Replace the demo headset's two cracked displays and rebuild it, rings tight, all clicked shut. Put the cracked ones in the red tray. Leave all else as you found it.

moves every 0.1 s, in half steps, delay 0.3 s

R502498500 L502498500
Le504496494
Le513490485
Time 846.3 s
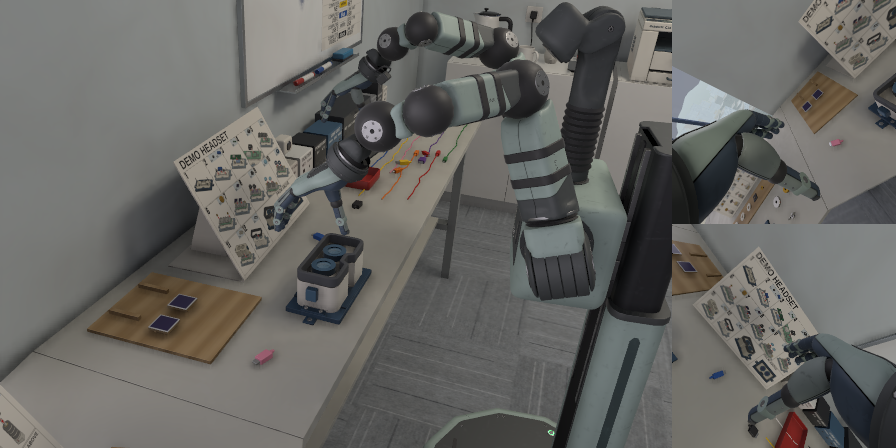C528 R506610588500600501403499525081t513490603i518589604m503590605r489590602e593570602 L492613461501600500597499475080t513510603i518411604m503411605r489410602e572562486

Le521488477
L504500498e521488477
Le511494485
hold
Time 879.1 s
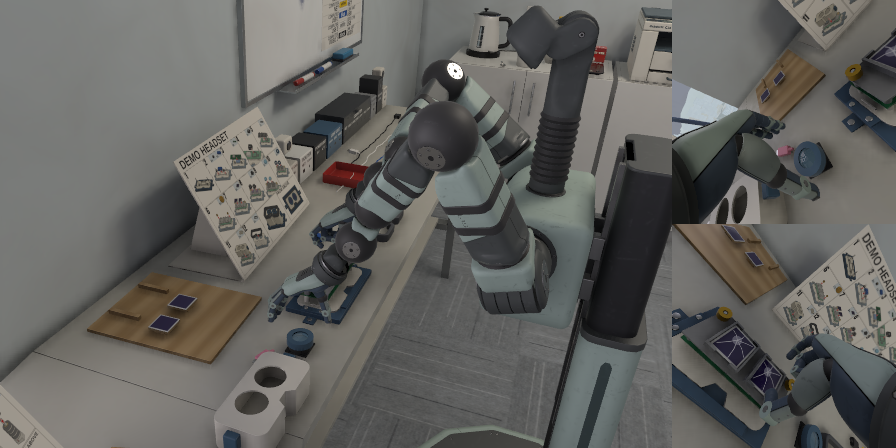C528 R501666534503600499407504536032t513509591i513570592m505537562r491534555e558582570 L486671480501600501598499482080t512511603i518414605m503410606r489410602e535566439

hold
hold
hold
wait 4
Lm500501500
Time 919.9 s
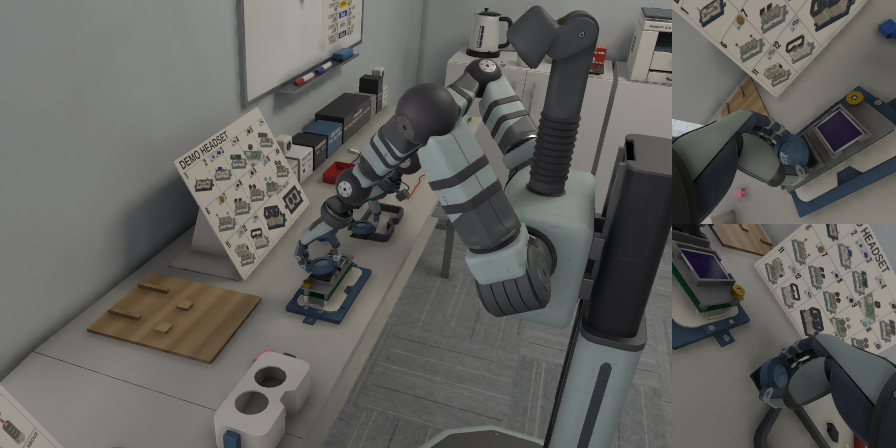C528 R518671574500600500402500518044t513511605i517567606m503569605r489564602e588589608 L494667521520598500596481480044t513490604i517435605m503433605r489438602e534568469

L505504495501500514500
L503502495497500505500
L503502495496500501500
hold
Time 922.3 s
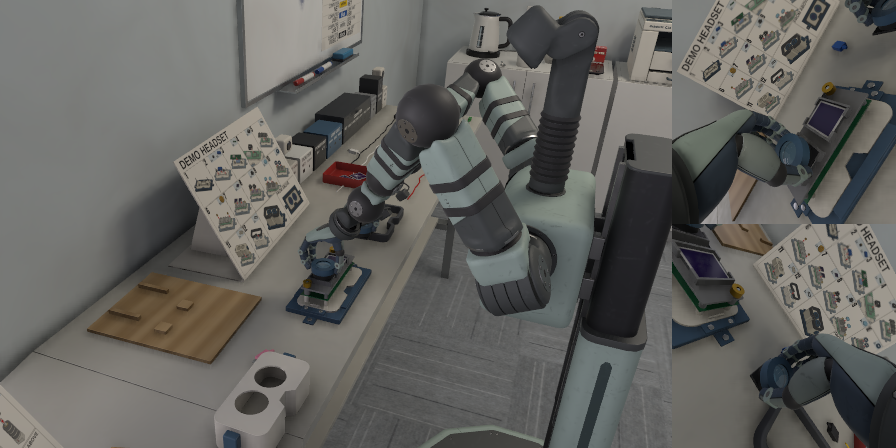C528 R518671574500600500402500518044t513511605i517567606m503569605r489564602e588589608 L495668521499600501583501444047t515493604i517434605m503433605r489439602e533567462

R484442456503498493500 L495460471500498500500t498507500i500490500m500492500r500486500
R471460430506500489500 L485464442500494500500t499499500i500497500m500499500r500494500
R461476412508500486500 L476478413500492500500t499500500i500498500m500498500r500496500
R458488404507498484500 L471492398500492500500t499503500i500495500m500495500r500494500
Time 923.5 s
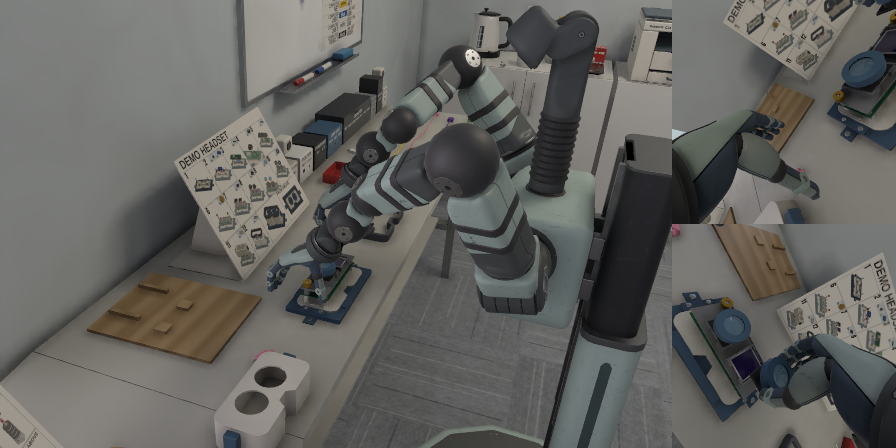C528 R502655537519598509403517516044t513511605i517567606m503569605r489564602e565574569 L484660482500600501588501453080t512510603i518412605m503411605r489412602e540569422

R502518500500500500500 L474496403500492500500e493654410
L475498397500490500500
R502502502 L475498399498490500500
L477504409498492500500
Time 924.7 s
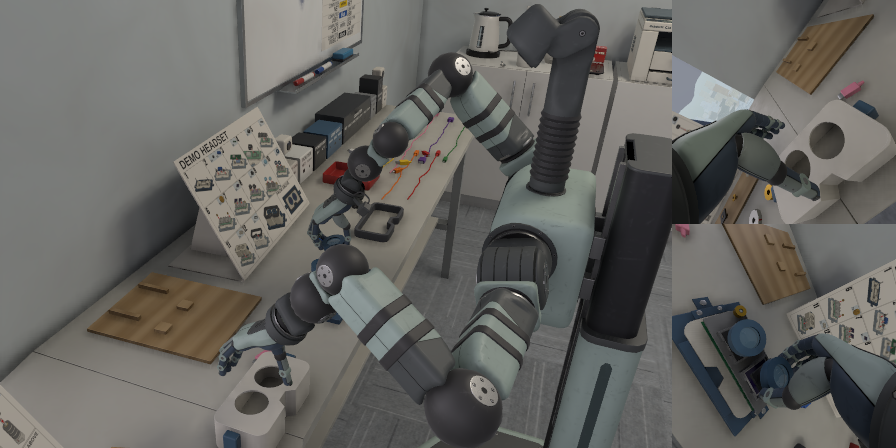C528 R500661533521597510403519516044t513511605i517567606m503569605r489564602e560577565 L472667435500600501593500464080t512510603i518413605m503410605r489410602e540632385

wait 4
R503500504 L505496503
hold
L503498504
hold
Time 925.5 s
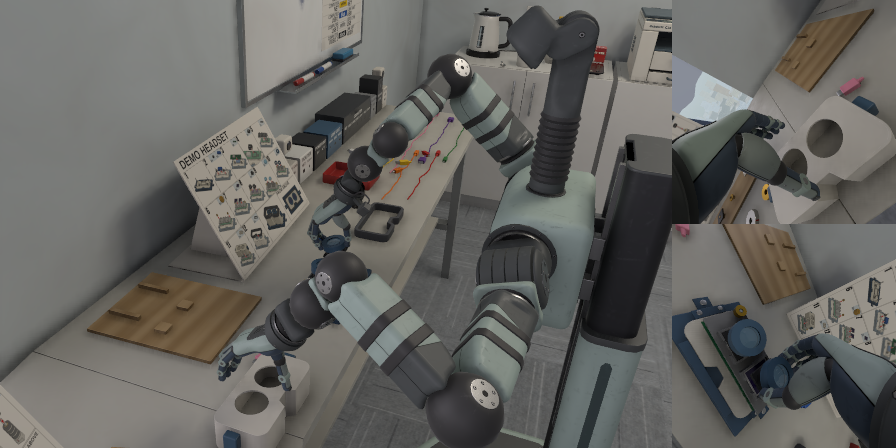C528 R500661533521597509403519516044t513511605i517567606m503569605r489564602e560578566 L472668435500600500593500464080t512510603i518413605m503410605r489410602e540633385

hold
R504506499500498500500t501516497m501496499r500499501 L505508505500502500500
R504512501t501515498i500491499 L508520509
R502516502t501514498 L508526509500502500500e506504497
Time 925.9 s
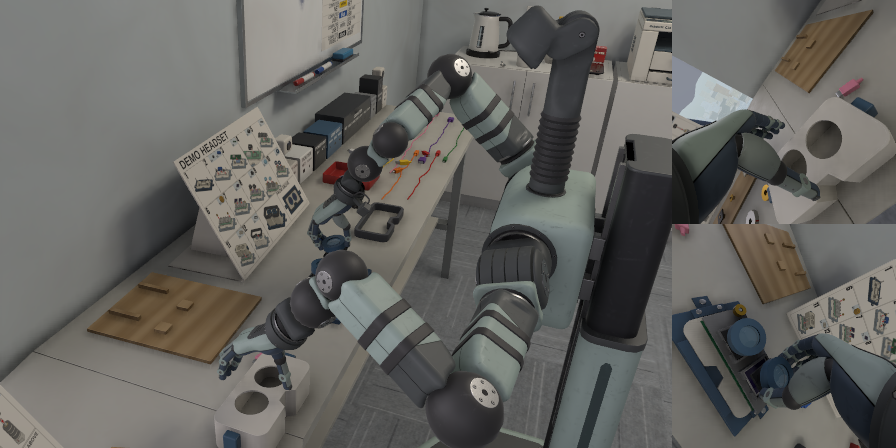C528 R500661534521597509403519516044t513511605i517567606m503569605r489564602e560578566 L472668435500600500593500464080t512510603i518413605m503410605r489410602e540632385

R500512502500500500500r500498500 L505526505e508500497
R502508500t500513498i500492499m500496500 L503524504
R502504498 L502516502t500494501i500502500m500502500r500502500
R502502498494500501500r500499500 L502510502t500491501i500505500m500505500r500505500
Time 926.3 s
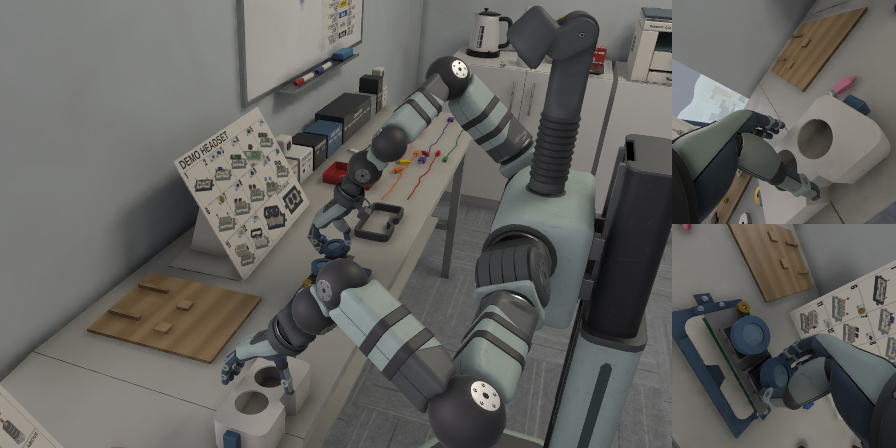C528 R501664534521597510403520515044t513511605i518567606m504569605r489564603e559579566 L473673437500600500593500463080t512510603i518413605m503410605r489410602e541634385

R502500500489502504500 L502504502t500492501i500504500
R505502505477504508500 Lt500499500i500497499m500505500r500504500
R506504509472506511500 Lt500499501m500505500r500504500
R500502510480504512500 Lm500505500r500504500
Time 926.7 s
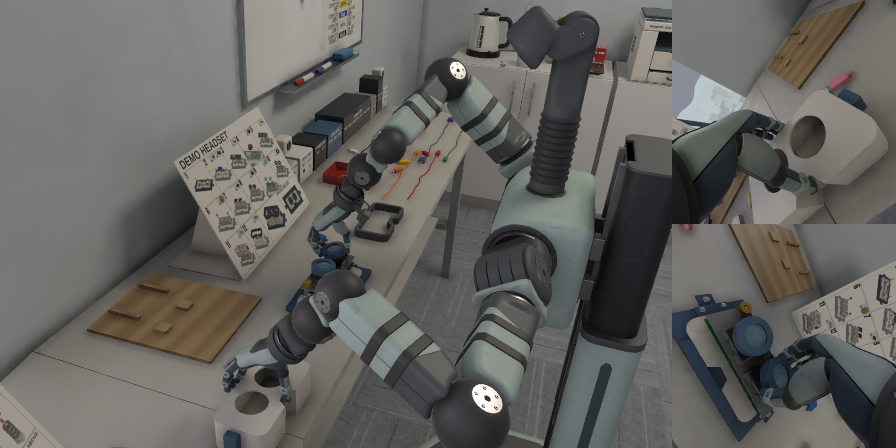C528 R500665533521597509403520515044t513511604i518567606m504569605r489564603e558580566 L473676437500600500593500463079t513506604i517416606m503413605r489413602e542634384

R495502507496502511500 Lt500497501m501500500r500504500
R500502500509500515500 Lt501492501i500501500
R506504497516500521500 Lt501487502i500503501m500502500r500501500
R509504496517500523500 L502492500t500485502i500505501m499504500
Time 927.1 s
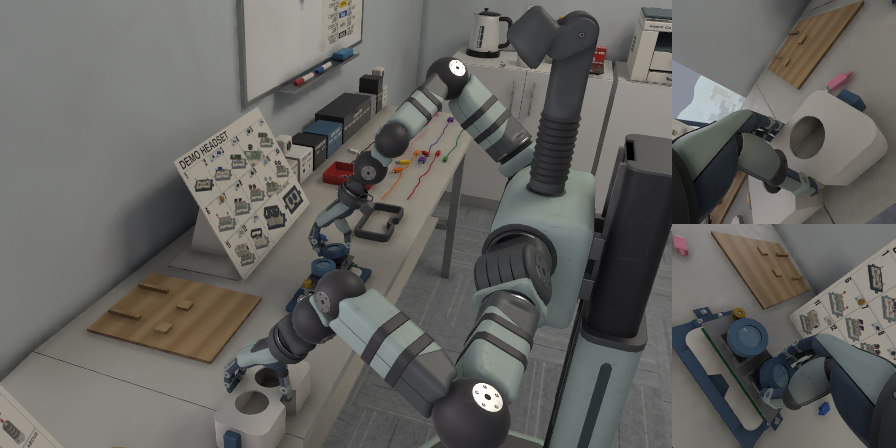C528 R500665534514599493402515515044t512511604i518567606m504569605r489564603e561582577 L473676437500600500593500463078t512507604i517415605m503418605r489418602e542635384

R510504498514500520500t502513498m500498499r501499499 L502482500r500502500
R508504499510500510500 L502466502t500488501
R506504501504500501500 L502458502m500505500r501504501
R504502501502500498500 L504464501t499488501
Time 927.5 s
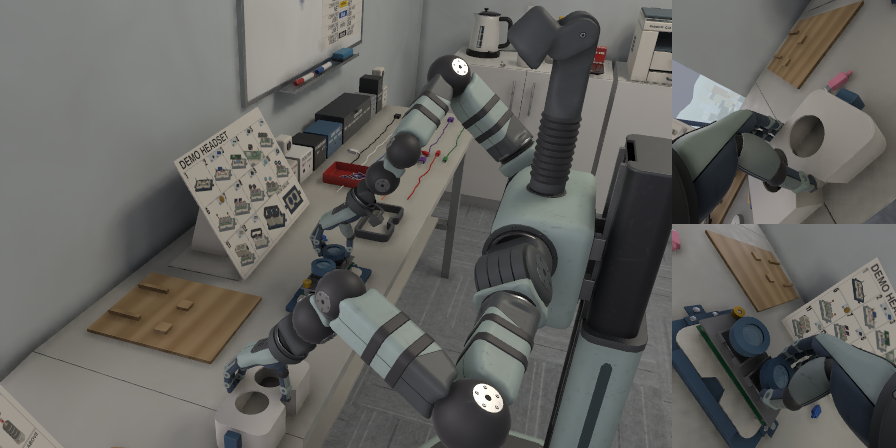C528 R501666534501600501401501516045t512510604i518566606m504569605r489563603e561580573 L473676437500600500593500463075t513504605i517415606m503417605r489417602e542634384

L502474502
L502486502r500502500
hold
hold
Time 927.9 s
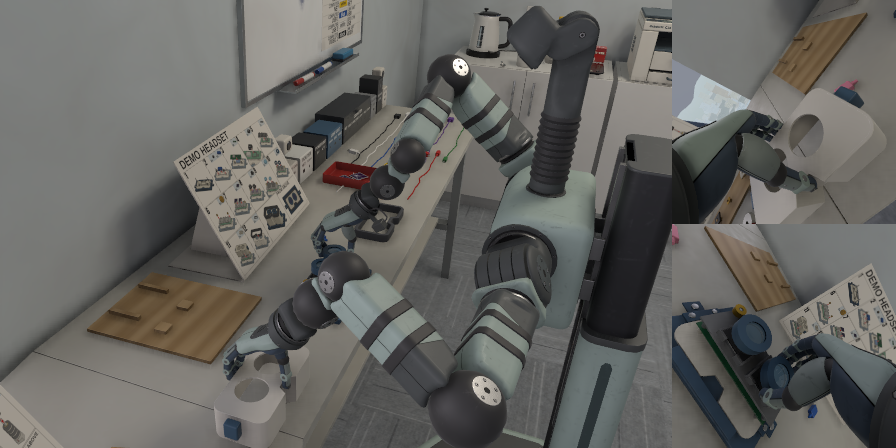C528 R501667534497600506401496516045t513511604i518567605m504570605r490564602e560579570 L473669437500600500593500463074t513504604i517416606m503417605r490417602e541632385

hold
R502502502500510498500
R502502502500520498500
R502502500500530500500
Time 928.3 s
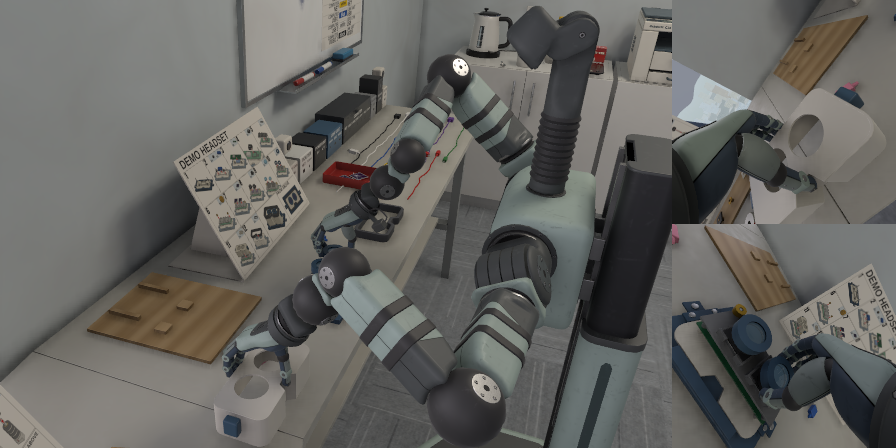C528 R501667534497600506401496516045t513511604i518567605m504570605r490564602e560579570 L473668437500600500593500463074t513504604i517416606m503417605r489417602e541631385

R502502502500538500500
R504500501500542500500 Lt498489501r500503501
R504500501500540498500t503513499i499493499
R504502501500524498500
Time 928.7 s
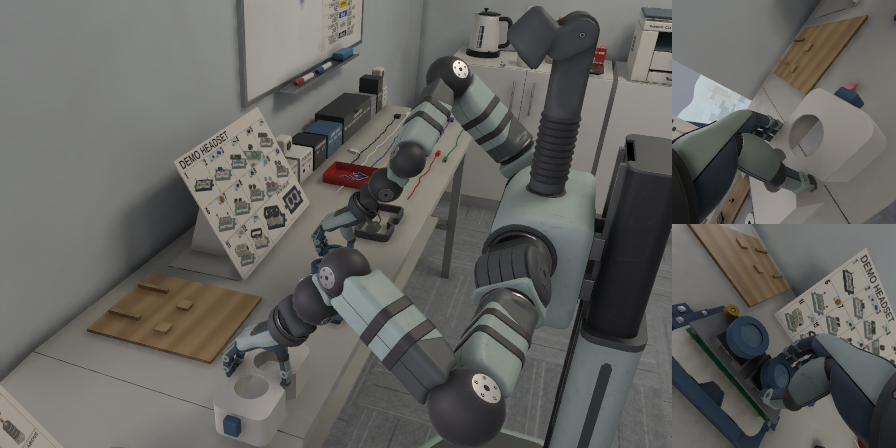C528 R501667534498600506405496531045t512511604i518567605m504570605r490564602e559579565 L473668437500600500593500463074t513504604i517416606m503417605r489417602e541631385

R504502501500510500500
hold
hold
R504500501t503509499i499493499r500498500 L501488516
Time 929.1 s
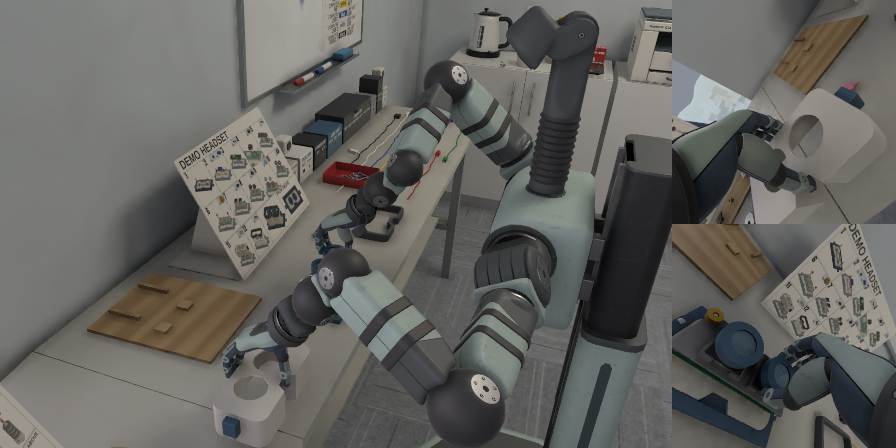C528 R501667534500600506414497551045t512512604i518568605m504570605r490564602e557579557 L473668437500600500593500463074t512504604i517416606m503417605r489417603e540631385

Rt501503500i500498500m500499500r500499500 L501476536
R504498501t500499500i500501500m500501500r500501500 L497460562
L497450580
R504496501t500499500i500501500m500501500r500501500 L496444590e452410548
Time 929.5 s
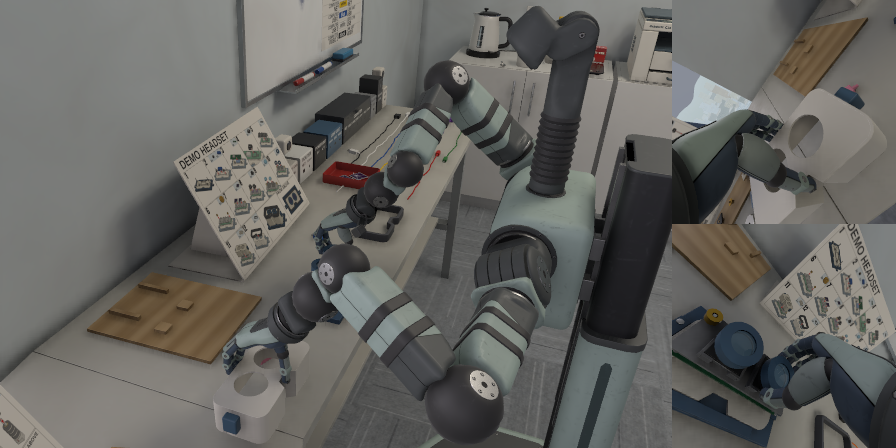C528 R501667534500600506414497552045t512512604i518568605m504571605r489565603e557579557 L472667439500600500593500463074t512504604i517416606m503417605r489417603e540630385

R502494502t500499500m500501500r500501500 L498442596e452414558
R502478502t500497500i500503500m500503500r500503500e503496506 L505446603e457412567
R505462507500500500500t500492500i499507500m500506500r500508500 L515454605e468410571
R516460534500498500500t500491500i499508500m500508500r500512500 L528468605498500502500
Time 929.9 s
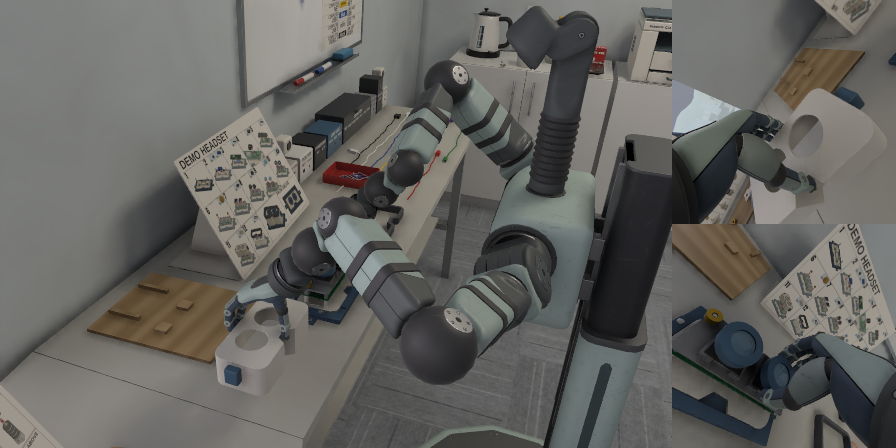C528 R501666534500600506414497552049t512510604i519570605m504572605r489566603e557579557 L471657455500600500593500463074t512504604i517416606m503417605r489417603e532613392

R528470564498496500500t501498500i499500500m499500500r500504500 L538480605
R537484591498494500500t501498500i499500500m499501500r500503499 L546490605e485432586
R544496604498492500500t500496500i500503500m500504500r500505499 L550496603e492436591
R546500605496492501500t500492500i500508500m500508500r500509500 L551498600498500500500e492446597
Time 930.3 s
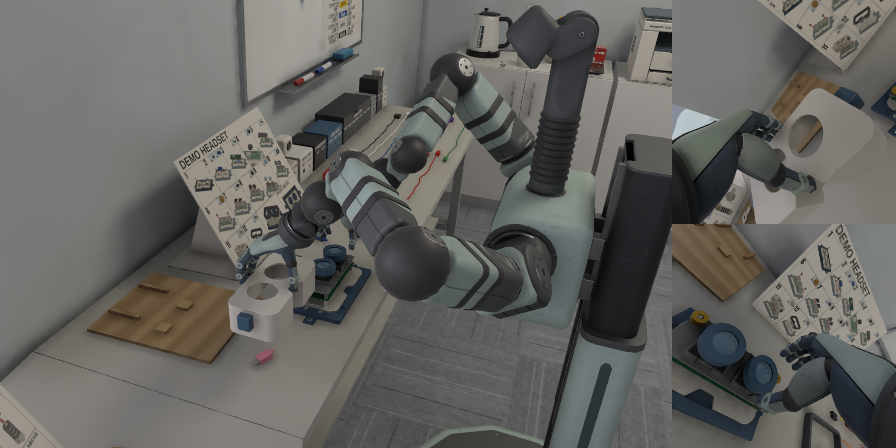C528 R502661536500600506414497551061t512504604i518576605m504578605r489574603e560576560 L473649474500600500593500463074t512504604i517416606m503417605r489417603e524595407

R544500606496492499500t500490500i500509500m500510501r500508500 L553500600
R544500606498492498500t500491499i500508499m500507500r500509500 L554500602
R544502604498492500500i500505499m500504500 L552498602
R544500604498494500500r500504500e591548597 L550498596
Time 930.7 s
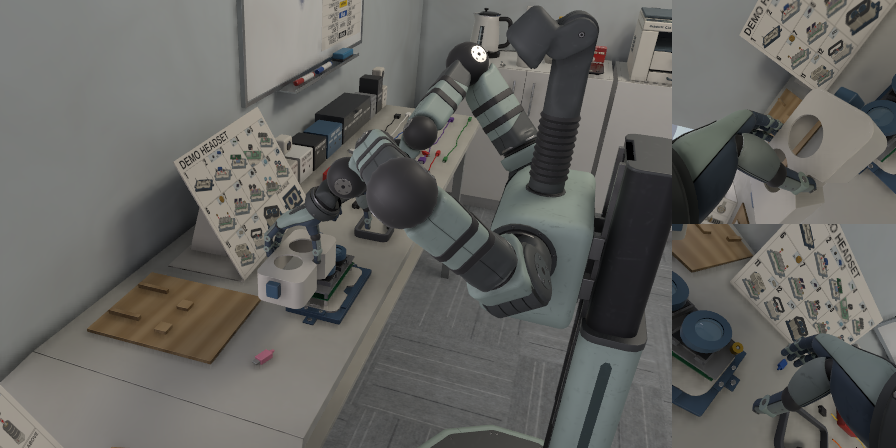C528 R510659557499600504412498547070t512499604i518580606m503582605r489581602e572575582 L483648496500600498593500463074t512504604i517416606m503417605r489417603e522581427

R544500604498494500500 L547502587
R543502602498492500500 L534520565500500502500
R540502596498492500500 L522538541e491514563
R533510581498494500500 L509546517500500500500
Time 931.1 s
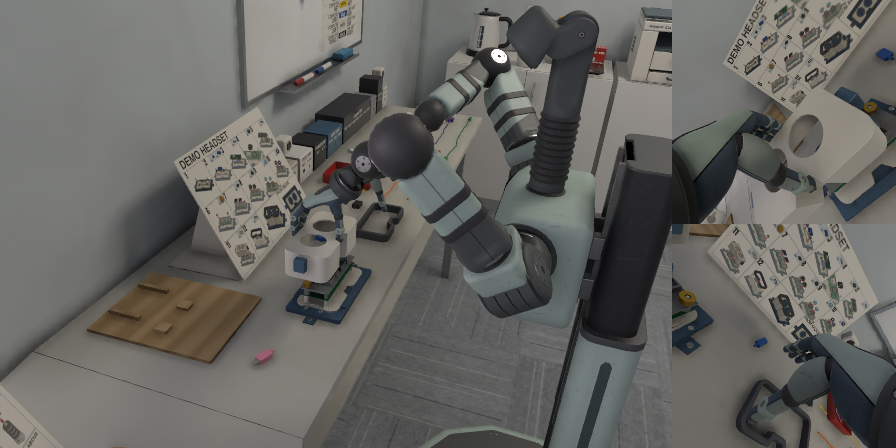C528 R520659582500600502409499542081t512490603i518588605m503589605r489590602e590581603 L494648520500600498593500463074t512504604i517416606m503417605r489417603e523574449

R526522564500496500500 L503546504
R518534541 L499544496
R511542524500498500500 L502540498
R506550509 L502532498r500502500
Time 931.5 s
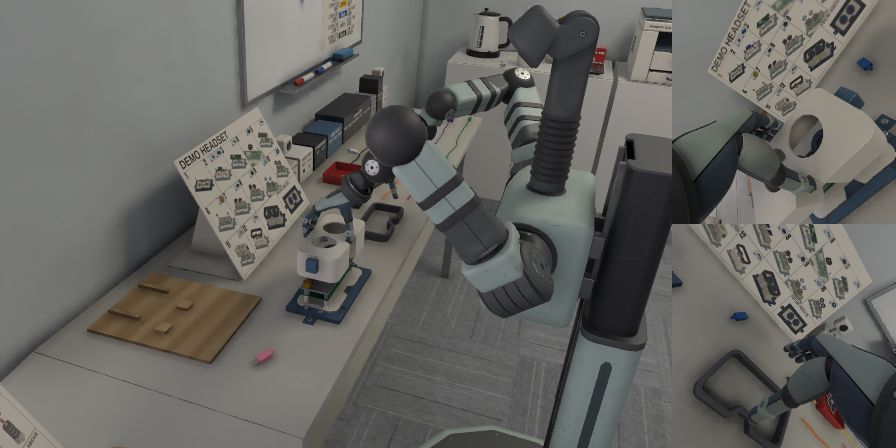C528 R528661602500600500407500537081t512490603i518589604m503590605r489590602e611596617 L498656529499600497593500464074t512504604i517416606m503417605r489417603e522575462

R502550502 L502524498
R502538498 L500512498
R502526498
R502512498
